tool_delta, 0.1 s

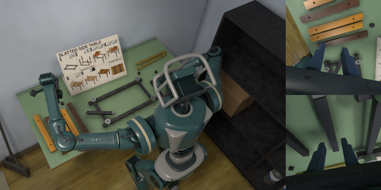R 197 1360 1070, -22 91 36, -86 -1 -51, 33. L -371 1142 738, 1 100 0, -7 1 100, 33. Base. Camera 1416, 6 81 59, 100 -7 0

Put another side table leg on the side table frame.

R500497523501500501500 L500500500 B500500500
